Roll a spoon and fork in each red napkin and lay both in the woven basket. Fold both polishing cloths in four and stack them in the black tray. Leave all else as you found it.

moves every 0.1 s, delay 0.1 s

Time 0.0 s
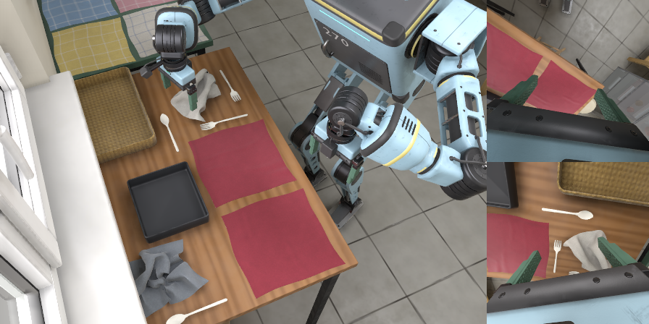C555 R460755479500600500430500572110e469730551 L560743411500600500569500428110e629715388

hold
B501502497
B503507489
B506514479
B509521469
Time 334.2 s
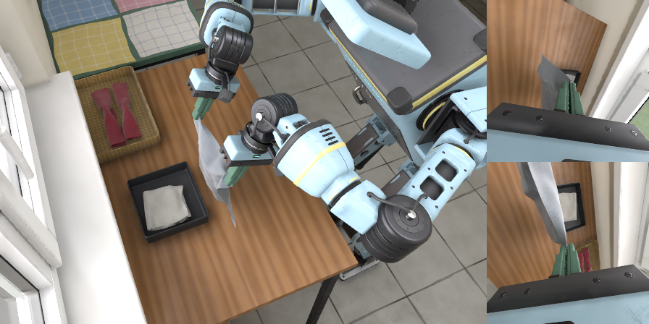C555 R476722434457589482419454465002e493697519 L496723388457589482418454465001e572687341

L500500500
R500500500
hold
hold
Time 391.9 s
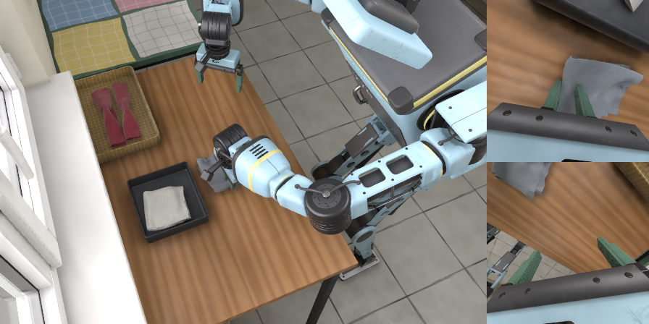C555 R488753489500600500404500529108e506703565 L496789428497600506451493587026e551720371

L498503505
L498503504501500500494
L499503504
L499503503500500500500
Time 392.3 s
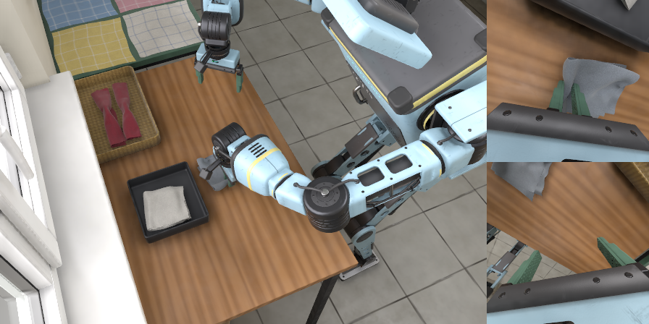C555 R487753489500600500404500529108e506703565 L495789430497600506451493587015e551720372

hold
hold
hold
L500503500500500500495
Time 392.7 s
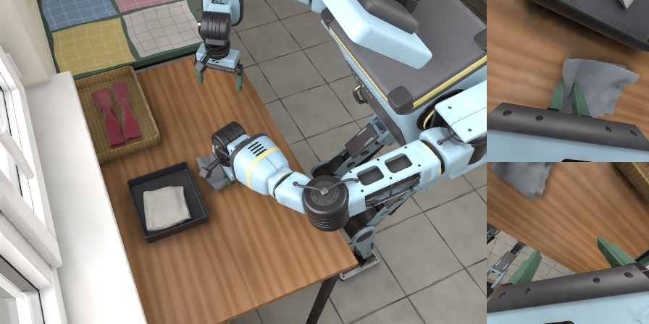C555 R487753489500600500404500529108e506703565 L495789430496600506451493587015e551720372

L500503501500500500492
L500503501
L500503501500500499495
L500503501500500499495
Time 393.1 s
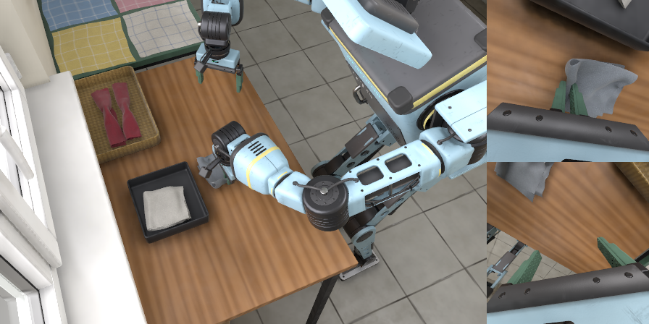C555 R487753489500600500404500529108e506703565 L495789431496600507451492587009e550720372

L500503501
hold
hold
hold
L499496502
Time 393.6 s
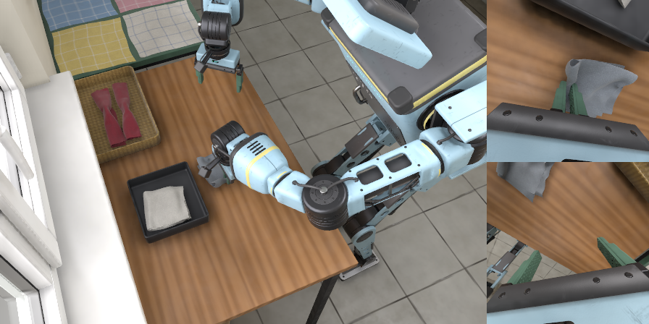C555 R487753489500600500404500529108e506703565 L495789431497600506451493587009e550720373

L499489503501500501500
L498479505502500501500
L497473505503499502500
L495471507504499502500e498486497
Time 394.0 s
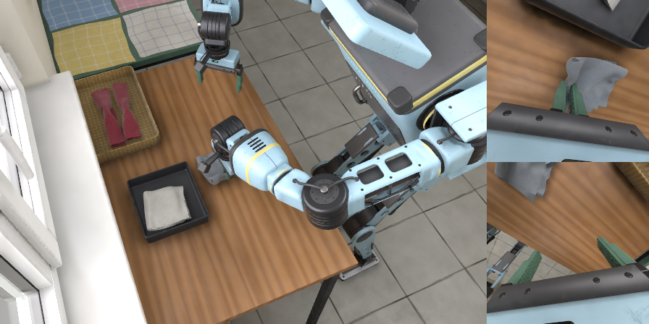C555 R487753489500600500404500529108e506703565 L494783433495600508451490587008e550718373

L494471508504499502500e498486498
L494471508505497503500e499487497
L494471507505495503500
L493469505505493503500
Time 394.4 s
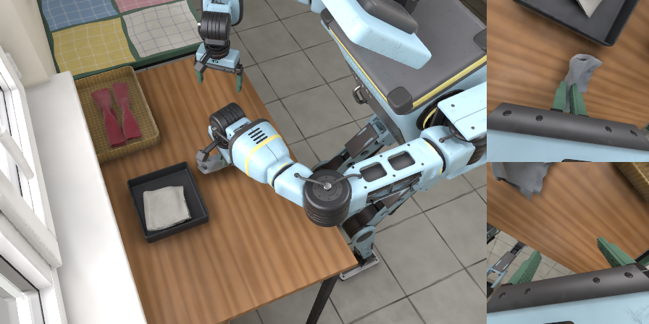C555 R487753489500600500404500529108e506703565 L491770436491598515448483584008e549713371

L493469504504491503500
L493472502504490503500
L493476500504490503500
L493482497504489503500
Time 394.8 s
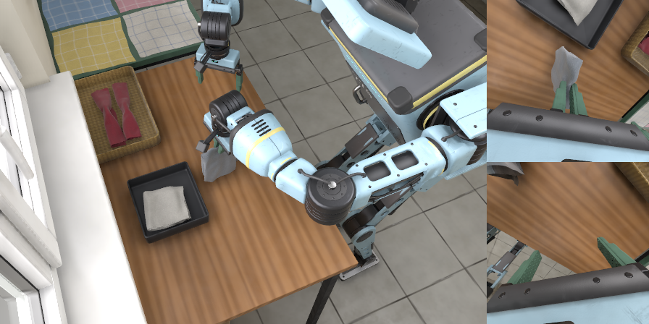C555 R487753489500600500404500529108e506703565 L488758437484597519439475575008e550708370

L492485495503487504500
L492488494502487504500
L491489493503487504500
L490490491503487504500e503493493
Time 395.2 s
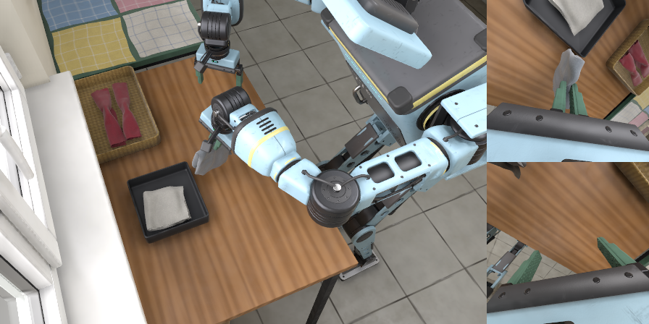C555 R487753489500600500404500529108e506703565 L485751435475595520428468561008e551705367

L490491490503487504500
L489492490503487504500
L489494490502487504500
L489495490502487504500
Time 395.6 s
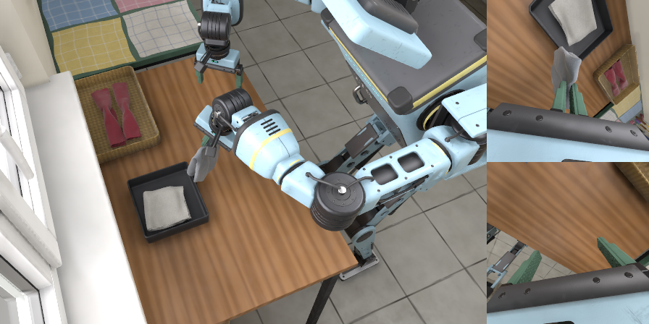C555 R487753489500600500404500529108e506703565 L481748431466592518419461545008e552704364

L489496490502487504500
L488498489502487504500
L488499489501487504500
L489499489500486504500
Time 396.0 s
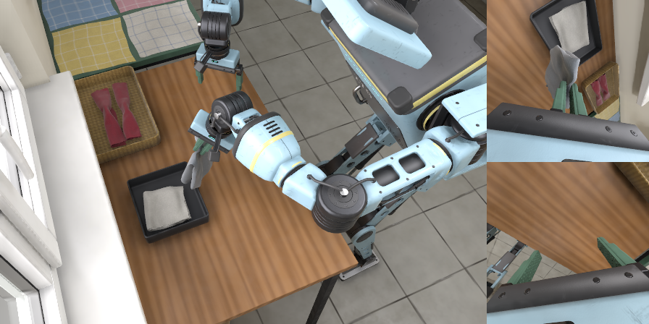C555 R487753489500600500404500529108e506703565 L476746426457589513415455527008e553703363

L488498488500486505500
L487498488501487505500
L487499487501487504500
L486500487500487504500
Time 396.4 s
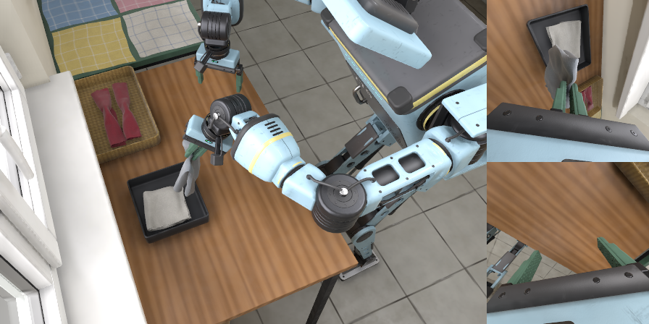C555 R487753489500600500404500529108e506703565 L470745421450586505414449509008e553703363

L485500486500487505500
L483500486500487505500
L482500486500487506500e496498507
L479501485499487506500e495498509
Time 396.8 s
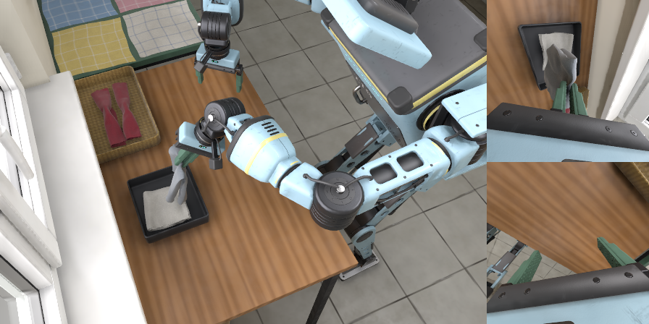C555 R487753489500600500404500529108e506703565 L464746415444583495418444492008e552704365

L478502485499488506500e495501510
L480503487499490505500
L484501491499493505500
L492502495
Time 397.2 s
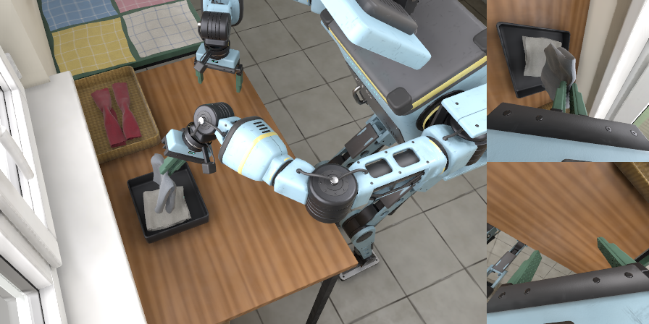C555 R487753489500600500404500529108e506703565 L455746409439578484425437480008e550704369

L498501498
hold
hold
hold
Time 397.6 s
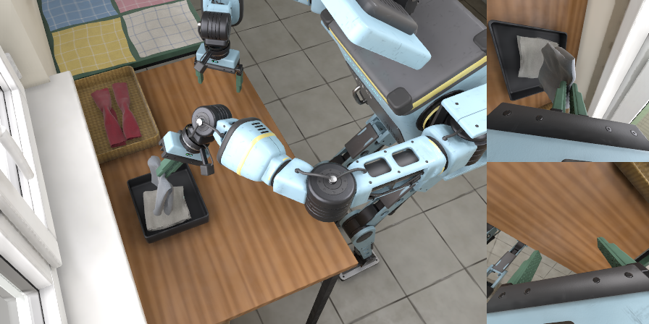C555 R487753489500600500404500529108e506703565 L454747408438577483426436479008e549705370

hold
hold
hold
hold
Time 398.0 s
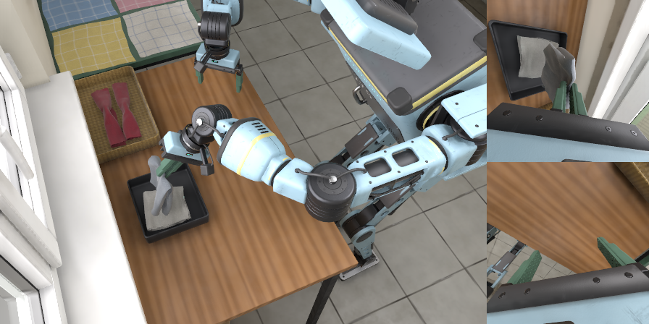C555 R487753489500600500404500529108e506703565 L454747408438577483426436479008e549705370

hold
hold
hold
hold
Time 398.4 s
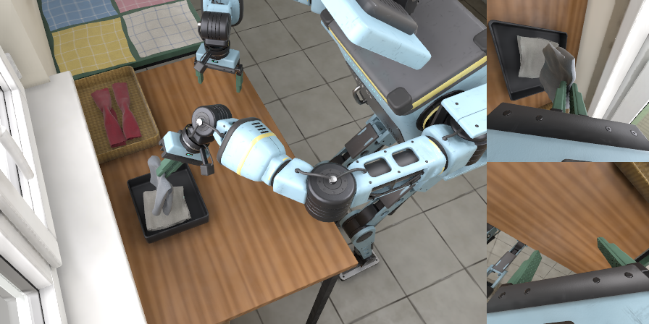C555 R487753489500600500404500529108e506703565 L454747408438577483426436479008e549705370

hold
hold
hold
hold
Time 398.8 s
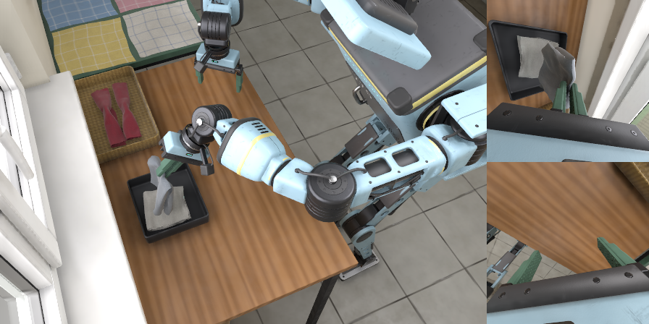C555 R487753489500600500404500529108e506703565 L454747408438577483426436479008e549705370

hold
hold
hold
hold
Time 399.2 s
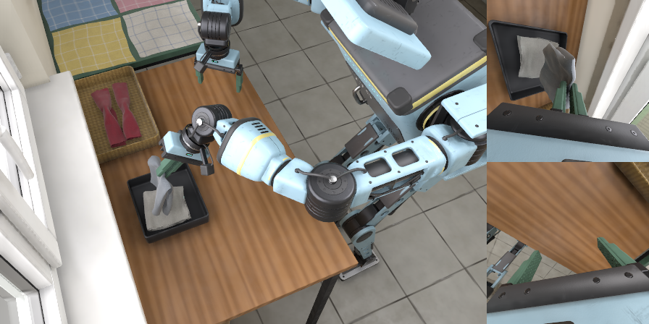C555 R487753489500600500404500529108e506703565 L454747408438577483426436479008e549705370

hold
hold
hold
hold
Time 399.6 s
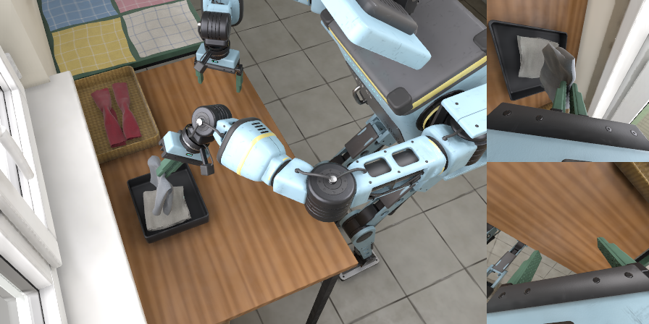C555 R487753489500600500404500529108e506703565 L454747408438577483426436479008e549705370

hold
hold
hold
hold
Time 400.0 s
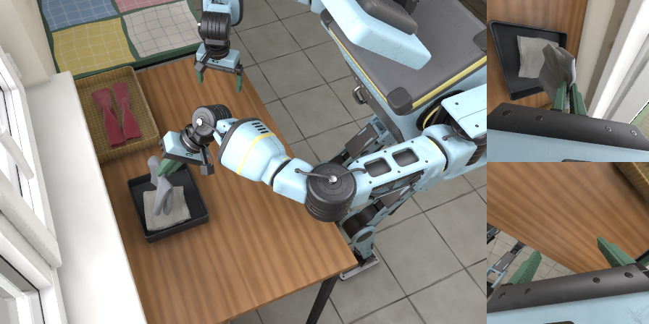C555 R487753489500600500404500529108e506703565 L454747408438577483426436479008e549705370

L496499499
L491498497499500502500
L487497496499500503500
L485498495499500504500
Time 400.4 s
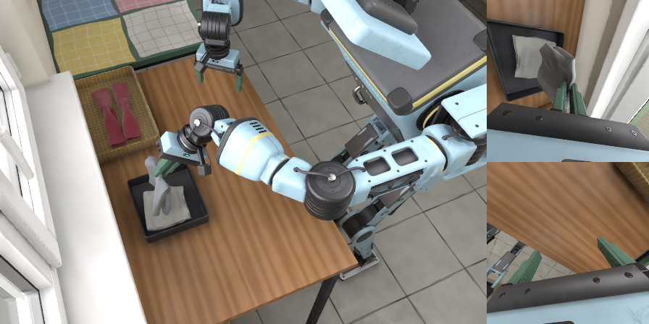C555 R487753489500600500404500529108e506703565 L451746407437575482427434480008e549704371

L483499494499500504500
L483500494499500504500
L483502494499500504500
L482505493499500504500
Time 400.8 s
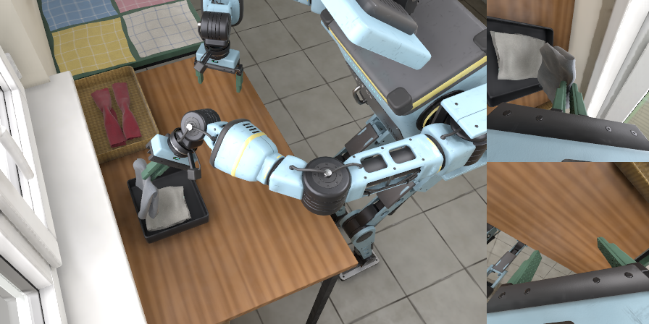C555 R487753489500600500404500529108e506703565 L444746405433572481431430481008e547705374

L485509495499500504500
L491511497
L498514500
L504516502500500501500
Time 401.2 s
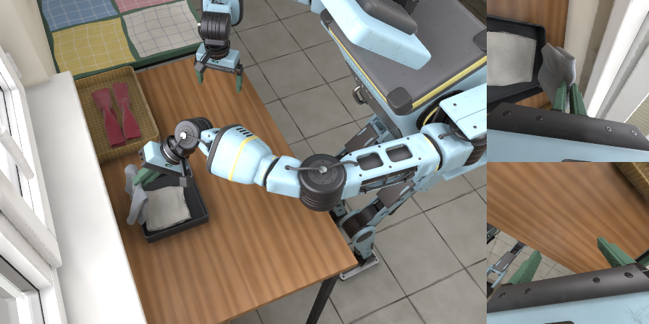C555 R487753489500600500404500529108e506703565 L439750403430569480434427482008e546708378

L509514503e502504493
L512510503
L515507504
L517508504
